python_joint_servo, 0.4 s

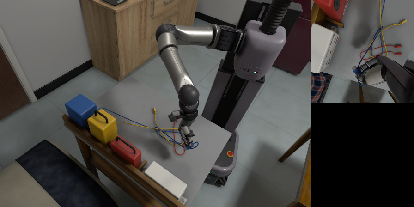R joints 108 57 63 101 101 60 -6, 536 -155 115, 55 60 -59, -43 -40 -81, 3, tips 13 35 102, 17 52 107, 1 48 107, -8 34 55. Torso joints 707. Base. Camera 992 -169 788, -65 -20 -73, -36 93 7
arm.servo_j([1.879, 0.992, 1.108, 1.770, 1.766, 1.050, -0.098])
arm.gripper.move(0.003)
arm.move_thumb(0.013, 0.035, 0.102)
arm.move_index(0.017, 0.052, 0.107)
arm.move_middle(0.001, 0.048, 0.107)
arm.move_ring(-0.008, 0.034, 0.055)
torso.move(0.707)
base.move(0.000, 0.000, 0.000)

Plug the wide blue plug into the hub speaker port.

arm.servo_j([1.663, 1.055, 1.073, 1.836, 1.556, 0.524, -0.413])
arm.gripper.move(0.000)
arm.move_thumb(0.014, 0.046, 0.097)
arm.move_index(0.017, 0.046, 0.106)
arm.move_middle(0.003, 0.044, 0.105)
